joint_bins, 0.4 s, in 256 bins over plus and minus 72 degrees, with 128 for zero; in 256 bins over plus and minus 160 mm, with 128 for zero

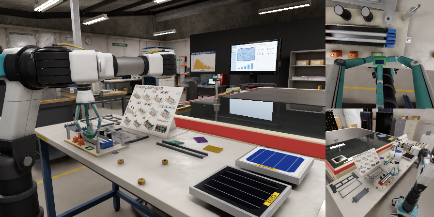R joints 93 40 -92 132 -92 89 53, 311 -78 84, 3 -1 -100, -78 -62 -2, 24, tips 0 -24 199, 20 12 199, -7 4 196. Torso joints 374. Base. Camera -500 -718 374, 93 32 -18, 33 -94 -2

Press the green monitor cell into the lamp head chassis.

125 127 126 127 123 126 128 13 128 128 128 128 128 128 128 128 128 128 128 128 128
